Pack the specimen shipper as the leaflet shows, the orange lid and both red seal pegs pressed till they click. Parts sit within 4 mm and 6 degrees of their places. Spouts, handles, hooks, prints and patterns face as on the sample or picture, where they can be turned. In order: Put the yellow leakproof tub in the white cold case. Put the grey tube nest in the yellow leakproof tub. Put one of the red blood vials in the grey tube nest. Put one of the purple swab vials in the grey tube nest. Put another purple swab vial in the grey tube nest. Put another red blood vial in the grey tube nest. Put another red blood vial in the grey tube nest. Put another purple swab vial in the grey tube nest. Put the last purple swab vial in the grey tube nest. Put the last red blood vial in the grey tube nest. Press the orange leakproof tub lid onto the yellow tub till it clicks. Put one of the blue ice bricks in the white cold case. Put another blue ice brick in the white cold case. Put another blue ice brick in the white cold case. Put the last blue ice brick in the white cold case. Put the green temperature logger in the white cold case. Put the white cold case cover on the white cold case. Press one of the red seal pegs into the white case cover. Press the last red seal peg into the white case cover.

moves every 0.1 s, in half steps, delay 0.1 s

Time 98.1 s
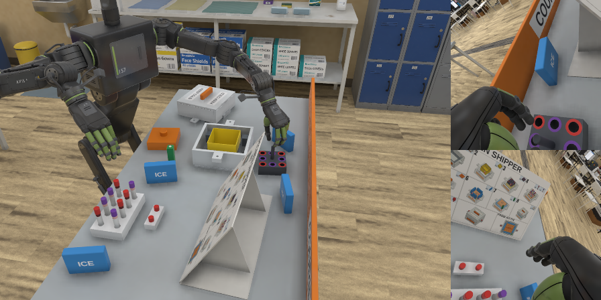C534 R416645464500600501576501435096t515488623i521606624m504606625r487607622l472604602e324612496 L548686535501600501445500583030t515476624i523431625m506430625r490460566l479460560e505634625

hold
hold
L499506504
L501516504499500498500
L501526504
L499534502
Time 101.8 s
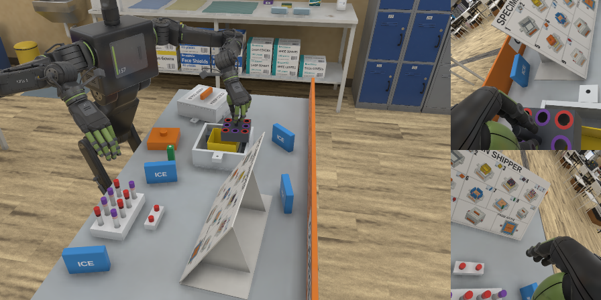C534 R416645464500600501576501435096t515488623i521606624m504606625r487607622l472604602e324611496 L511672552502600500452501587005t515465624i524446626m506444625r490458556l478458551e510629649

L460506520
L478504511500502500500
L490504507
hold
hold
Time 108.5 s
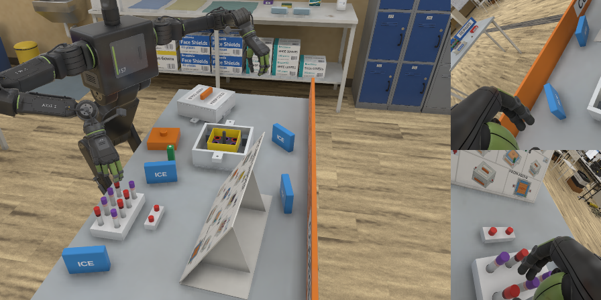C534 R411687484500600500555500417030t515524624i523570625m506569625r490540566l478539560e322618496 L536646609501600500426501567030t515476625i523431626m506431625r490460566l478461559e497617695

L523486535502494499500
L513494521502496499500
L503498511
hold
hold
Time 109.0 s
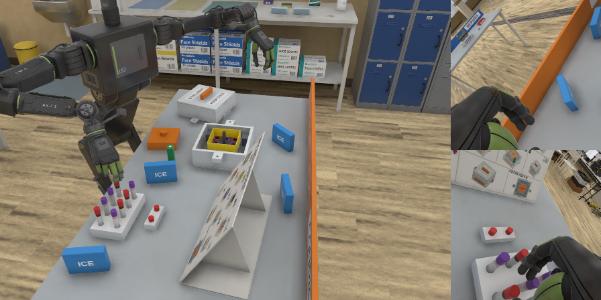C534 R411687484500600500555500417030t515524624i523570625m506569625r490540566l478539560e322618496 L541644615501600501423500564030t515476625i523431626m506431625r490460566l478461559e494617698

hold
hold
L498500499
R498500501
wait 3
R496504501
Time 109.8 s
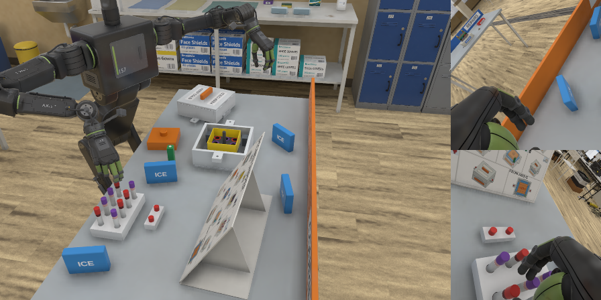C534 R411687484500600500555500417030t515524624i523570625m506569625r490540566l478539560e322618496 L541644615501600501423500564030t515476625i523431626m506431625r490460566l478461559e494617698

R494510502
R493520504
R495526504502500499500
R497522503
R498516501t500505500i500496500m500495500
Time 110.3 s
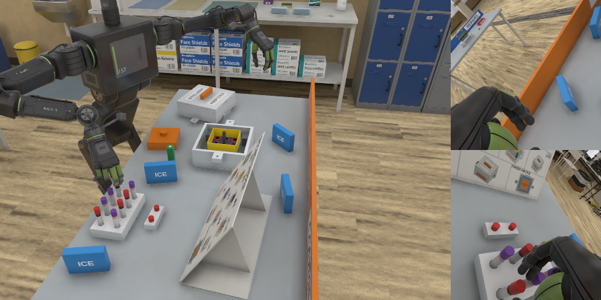C534 R410692484500600501555501417030t515524624i523570625m506569625r490540566l478539560e322619496 L541644615501600501423500564030t515476625i523431626m506431625r490460566l478461559e494617698

R498508501
R499504502t500505500i500496500m500495500
Rt500504500i500496500m500495500
Rt500504500i500496500m500495500
R498498501i500496500m500495500
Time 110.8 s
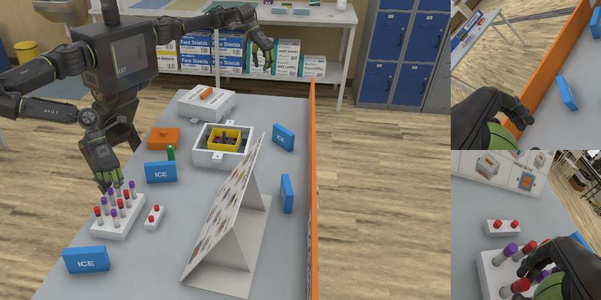C534 R410694484500600501555501417018t515530624i523564625m506562625r490540566l478539560e323620496 L541644615501600501423500564030t515476625i523431626m506431625r490460566l478461559e494617698

Rt500504500i500495500m500495500
Rt500504500i500495500m500494500
Rt500499500i500495500m500500499
Rt500503499i500499500m500498499
R498500501t501509497i500499499m499497498r500500499l501500499
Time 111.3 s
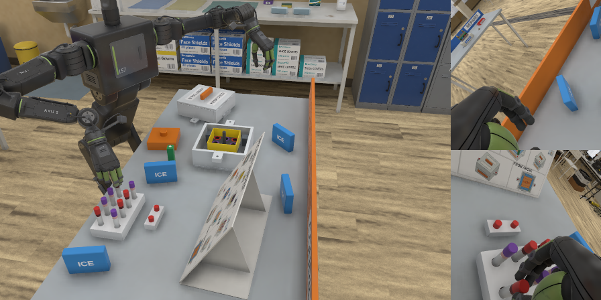C534 R410694484500600501556501417013t515531625i524558626m507558626r490540566l478539560e323620496 L541644615501600501423500564030t515476625i523431626m506431625r490460566l478461559e494617698

Rt501513496i499498498m499495498r500500497l501500497
Rt501509497
R498494501t501508498i499496499m500495498r500500497l501500497
R498484501r500500497l501501497
R499470502t500508498
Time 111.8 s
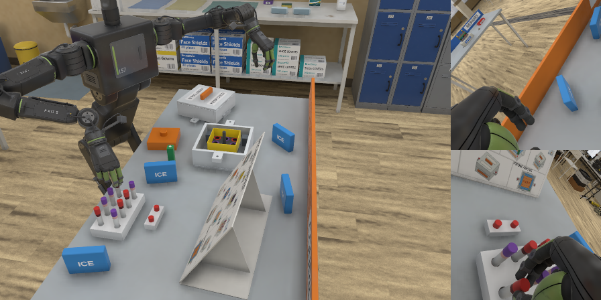C534 R410693484500600501556501417010t515533624i523560625m506558625r490540562l479539556e323620496 L541644615501600501423500564030t515476625i523431626m506431625r490460566l478461559e494617698

R499458502r500500497l500500498
R503446503r500500497l500500498
R511436507t500509497i500495498l500500498
R529434519500498500500r500501498l500501498 L498498501
R552436535500496500500t501510497
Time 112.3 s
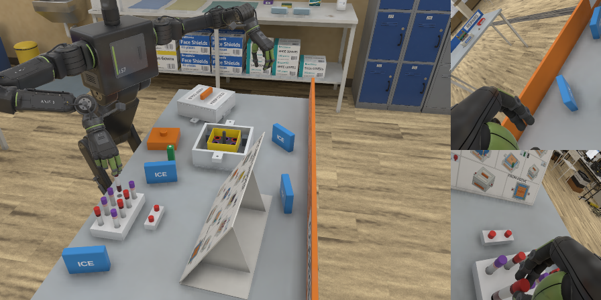C534 R412680485500600501555501417010t515533624i524559625m506558625r491540558l479540553e321618497 L541644615501600501423500564030t515476625i523431626m506431625r490460566l478461559e494617698

R573446547501494502500i499496499m500495498r499501499l500501499e583468463
R583460555501494502500r499501499l500501499
R587472555500494500500
R590482557502492499500
R588486557502492499500t501511497i499495498m500494498r500501499
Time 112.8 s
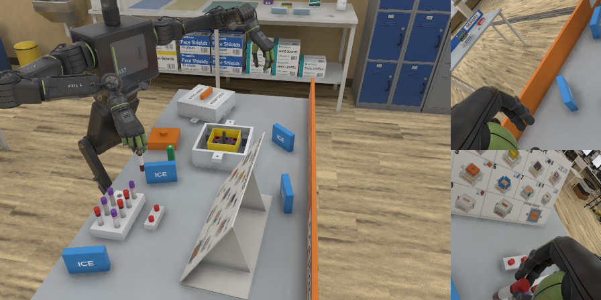C534 R433669498499600501560501420010t515533624i524559625m506558625r490541557l478541551e344611488 L541644615501600501423500564030t515476625i523431626m506431625r490460566l478461559e494617698

R589486559500492500500
R588486557500492500500r500502499e616484505
R590486557502492499500e613484514
R591488559502494499500e609484522
R588490557500494500500e602492528
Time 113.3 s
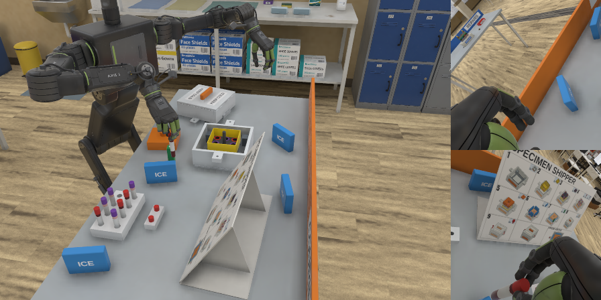C534 R457666513499600502565503424010t515533624i524559625m507558626r490543556l478541551e375607488 L541644615501600501423500564030t515476625i523431626m506431625r490460566l478461559e494616698

R590486557499492498500e598492535
R587486555501492498500e594494543
R587486555501494498500e589498547
R588488557500494500500e586502551
R590492557500492500500e584504558
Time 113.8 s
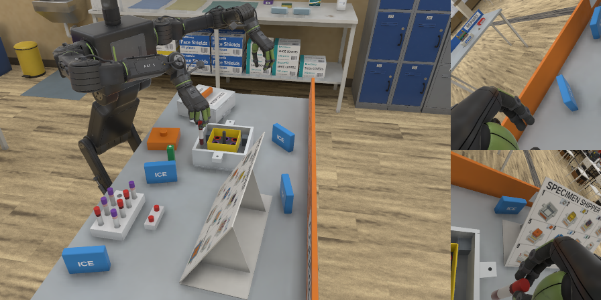C534 R482664529498600503570503429010t515533624i524559625m507558626r490543556l478541551e401605498 L541644615501600501423500564030t515476625i523431626m506431625r490460566l478461559e494617698

R591500559502492499500e580506564
R583514555501494498500
R574534547499494498500
R554550534
R528556517499498498500
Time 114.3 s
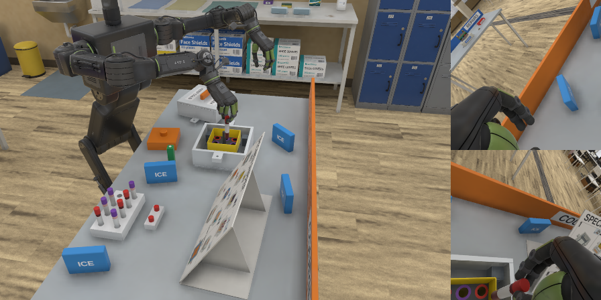C534 R505668543497600503574504433010t515533624i524559625m507558626r490543556l478541551e421608514 L541644615501600501423500564030t515476625i523431626m506431625r490460566l478461559e494617698

R507548504
R498534499
R496520499
hold
hold
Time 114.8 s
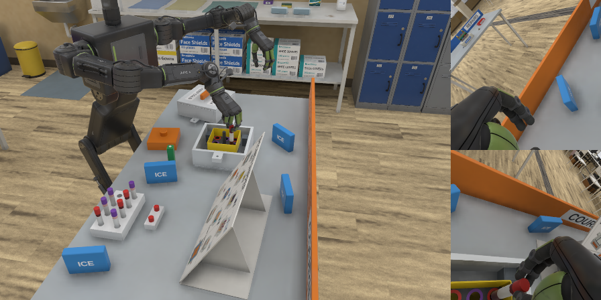C534 R508678545498600503575503434010t515533624i524559625m507558626r490543556l478541551e425615518 L541644615501600501423500564030t515476625i523431626m506431625r490460566l478461559e494617698

hold
hold
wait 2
R495496497
hold
hold
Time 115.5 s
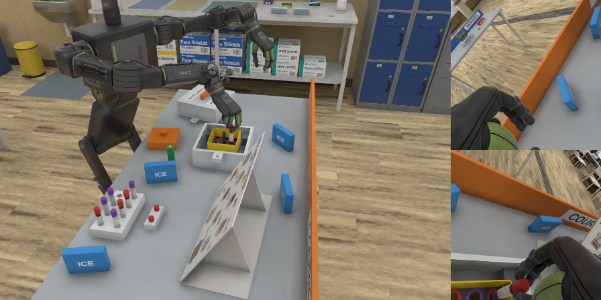C534 R507678544498600503575503434010t515533624i524559625m507558626r490543556l478541551e425615518 L541644615501600501423500564030t515476625i523431626m506431625r490460566l478461559e494617698

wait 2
R496498499496500499500
R496498501494498500500m499493496
R497496503491498498500e510490514
R497496503493500498500
R497498503496500499500
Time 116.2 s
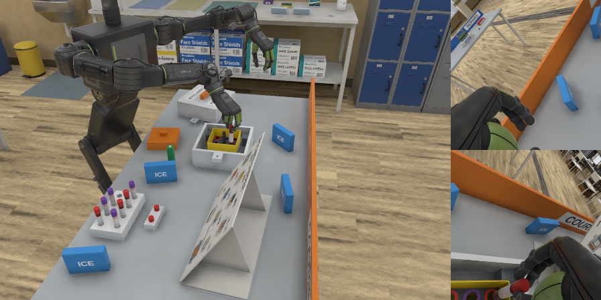C534 R507678544499600498575499434010t515533624i524559625m506557625r490543556l478541551e425614519 L541644615501600501423500564030t515476625i523431626m506431625r490460566l478461559e494617698

R496498499
hold
Ri499495498m500494498
hold
hold
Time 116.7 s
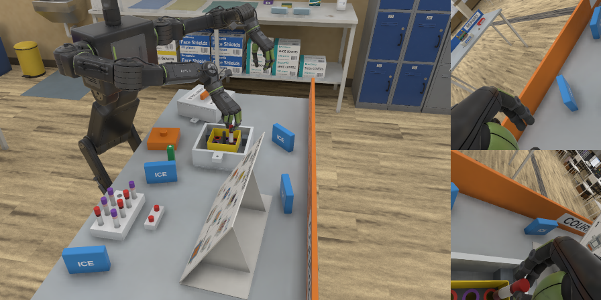C534 R507678544499600497575499434010t515533624i524559625m507558625r490543556l478541551e426614519 L541644615501600501423500564030t515476625i523431626m506431625r490460566l478461559e494617698

R498500501
R498500501502500499500
R498502501504500499500
R498502499506500498500
R496504499
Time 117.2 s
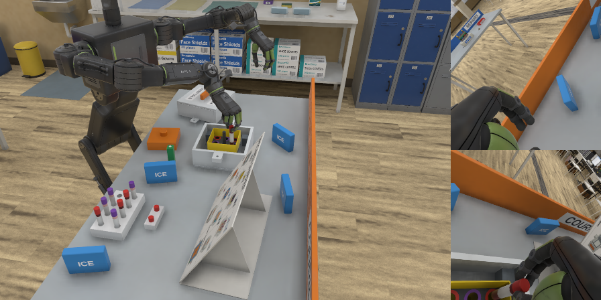C534 R508679545499600498575500434010t515533624i524559625m507558625r490543556l478541551e426614519 L541644615501600501423500564030t515476625i523431626m506431625r490460566l478461559e494617698

R496504499
R498508501501500498500
R498510501
R496510501
R496508499
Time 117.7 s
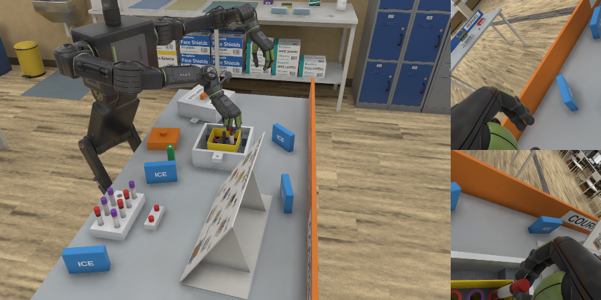C534 R508681545500600500575500434010t515533624i524559625m507558625r490543556l478541551e425616518 L541644615501600501423500564030t515476625i523431626m506431625r490460566l478461559e494617698

hold
R498500499
hold
hold
R496502501499502502500
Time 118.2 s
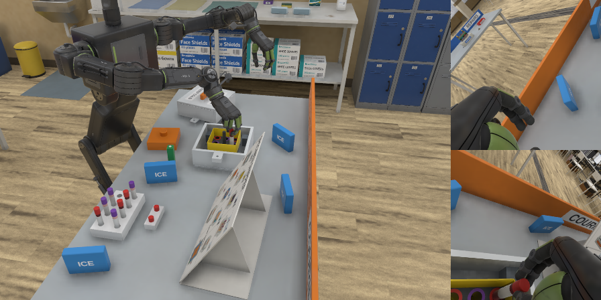C534 R508683545500600500575500434010t515533624i524559625m507558625r490543556l478541551e425617518 L541644615501600501423500564030t515476625i523431626m506431625r490460566l478461559e494617698

R496510501
R496520501499500502500
R498526501498500501500
R498526501498500501500e502530506
R498522499e499534502
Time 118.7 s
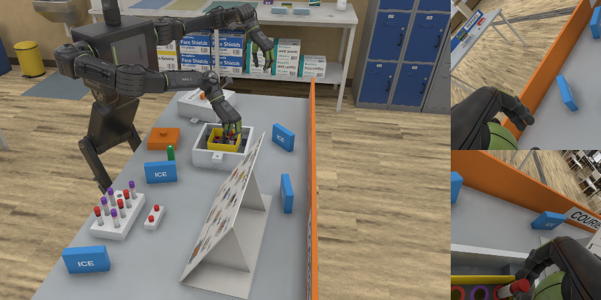C534 R507688545498600499575500434010t515533624i524559625m507558625r490543556l478541551e426619520 L541644615501600501423500564030t515476625i523431626m506431625r490460566l478461559e494617698

R496516499
R496510499
hold
hold
hold
hold
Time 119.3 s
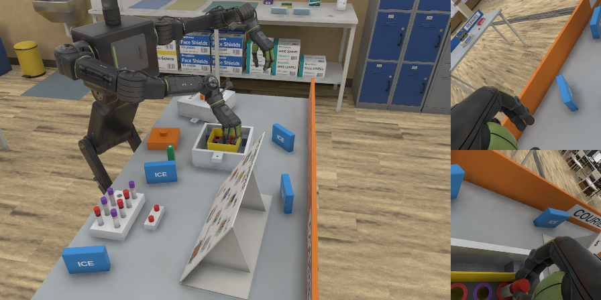C534 R507691545498600499575500434010t515533624i524559625m507558625r490543556l478541551e426624520 L541644615501600501423500564030t515476625i523431626m506431625r490460566l478461559e494617698

R498500499t501508498i499496499m499495498
Rt500503499i500499499m500498499
Rt500499500i500501500m500501500
R496498501t500497500i500503500m500503500
R498490501t500495500i500505500m500505500
R498478501t500498500i500503500m500505500r500499502l500499501
R496460499t500493500i500508500m500510500r500500503l501498503
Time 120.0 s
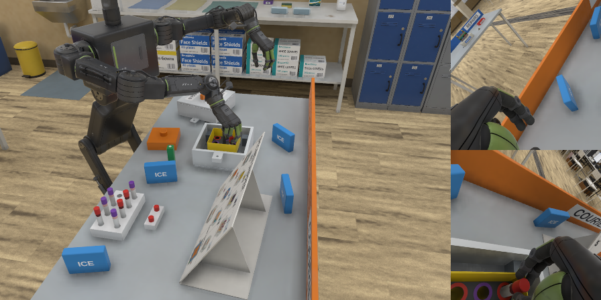C534 R507691545498600499575500434016t515530624i524562625m507561625r490543556l478541551e426624520 L541644615501600501423500564030t515476625i523431626m506431625r490460566l478461559e494617698

R491446497500498500500t500495500i500506501r500498505l500498505
R474438483500492500500m500505500r500499503
R452438466500484500500r500497504e454460445
R432454447500478500500r500498504l501500502e432468426
R418476437502472499500l501500502e413478419
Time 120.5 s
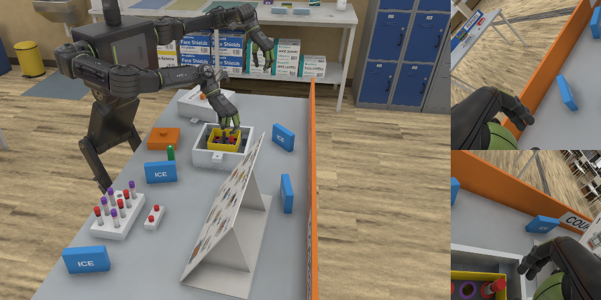C534 R503678541498600498579500438031t515524624i524569626m507570626r490541561l478539556e421617513 L541644615501600501423500564030t515476625i523431626m506431625r490460566l478461559e494617698

R412496435502470499500r500500502
R410504435502470499500r500500502l500500502
R412508436500468500500
R414514436501468502500l500500502e390504452
R415514438502470501500e391500464
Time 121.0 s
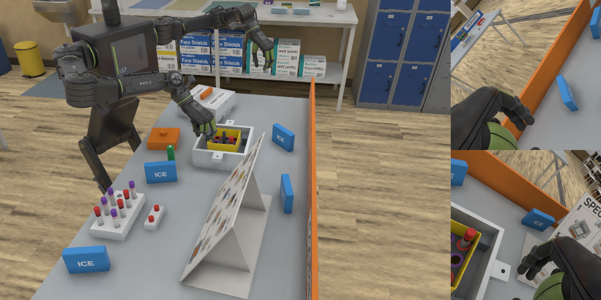C534 R480676524500600499592500462031t515524624i524569626m507570625r490540566l479539559e393615493 L541644615501600501423500564030t515476625i523431626m506431625r490460566l478461559e494617698

R414514436502470499500r500501500
R412516435502470499500
R412514435502470499500
R414512436500470500500
R414514436500468500500
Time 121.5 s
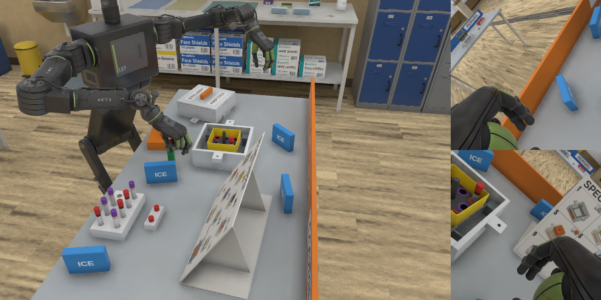C534 R458680507500600500599500489031t515524624i524569626m507570626r490540566l479539560e362616486 L541644615500600501423500564030t515476625i523431626m506431625r490460566l478461559e494616698

R414514436500468500500
R416514435501470502500
R417514437501470502500
R423512444500470500500
R434510453500476500500
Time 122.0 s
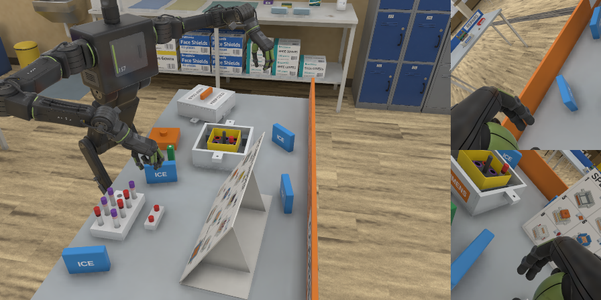C534 R435684490499600501599501516031t515524624i524569626m507570626r490540566l479539560e339617489 L541644615501600501423500564030t515476625i523431626m506431625r490460566l478461559e494616698

R449508463500480500500
R466504477500486500500
R479502485500492500500
hold
R496498499
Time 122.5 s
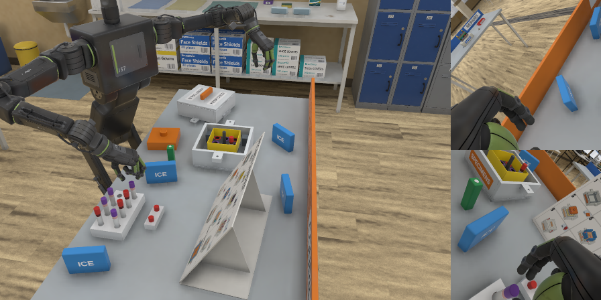C534 R423687481499600501595500532031t515524624i524569626m507570625r490540566l479539560e332619492 L541644615501600501423500564030t515476625i523431626m506431625r490460566l478461559e494616698

hold
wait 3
R501500502
R501500504
hold
hold
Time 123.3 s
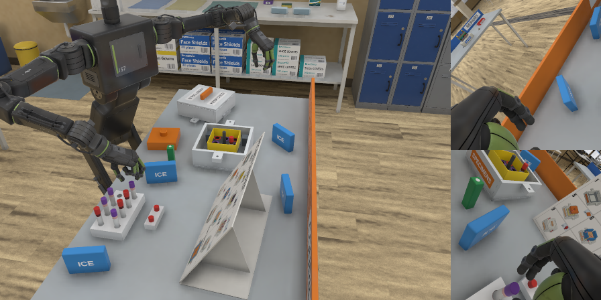C534 R423687481499600501595501532031t515524624i524569626m507570626r490540566l479539560e332619492 L541644615501600501423500564030t515476625i523431626m506431625r490460566l478461559e494616698

hold
R498504501
R501510502
R501520502
R499526502
R498524501
